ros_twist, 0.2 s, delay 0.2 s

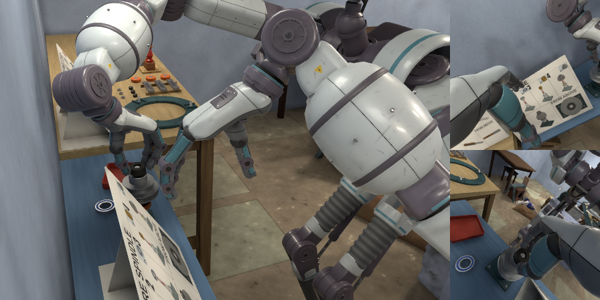R 695 -7 199, 0 -1 -100, -95 -32 0, 36, tips 22 30 153, 34 86 154, 9 86 154. L 628 298 334, 0 0 -100, -100 0 0, 119, tips 22 14 152, 30 -130 154, 6 -130 154. Base. Camera 841 833 703, -36 -80 -48, -92 39 4

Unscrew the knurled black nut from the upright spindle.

right_twist: {linear: {x: -0.001, y: -0.002, z: 0.000}, angular: {x: 0.00, y: 0.01, z: 1.50}}
right_gripper: {position: 0.016}
right_thumb: {thumb_x: 0.007, thumb_y: 0.097, thumb_z: -0.030}
right_index: {index_x: -0.005, index_y: -0.057, index_z: -0.012}
right_middle: {middle_x: 0.000, middle_y: -0.042, middle_z: -0.017}
left_twist: {linear: {x: 0.000, y: 0.000, z: 0.000}, angular: {x: 0.00, y: 0.00, z: 0.00}}
left_gripper: {position: 0.119}
left_thumb: {thumb_x: 0.000, thumb_y: 0.000, thumb_z: 0.000}
left_index: {index_x: 0.000, index_y: 0.000, index_z: 0.000}
left_middle: {middle_x: 0.000, middle_y: 0.000, middle_z: 0.000}
cmd_vel: {linear: {x: 0.000, y: 0.000}, angular: {z: 0.00}}
